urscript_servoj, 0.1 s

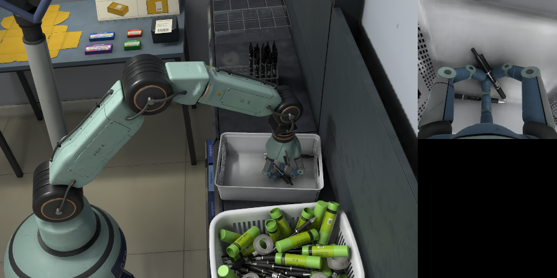R joints -15 33 82 -3 58 -137, 546 140 3, 1 -1 -100, -89 47 -1, 7, tips 0 -11 130, 14 8 132, -8 1 130. Torso joints 293. Base. Camera 434 -744 1012, -7 72 -69, 100 1 -8
servoj([-0.2533, 0.5782, 1.4320, -0.0437, 1.0132, -2.3832])
rq_move(242)
set_thumb([0.000, -0.011, 0.130])
set_index([0.014, 0.008, 0.132])
set_middle([-0.008, 0.001, 0.130])
set_torso([0.293])
set_base([0.000, 0.000, 0.0000])

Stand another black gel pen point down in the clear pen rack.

servoj([-0.2541, 0.5599, 1.4191, -0.0430, 1.0435, -2.3840])
rq_move(255)
set_thumb([0.000, -0.009, 0.129])
set_index([0.004, 0.002, 0.126])
set_middle([-0.002, 0.001, 0.126])
set_base([0.000, 0.000, -0.0001])
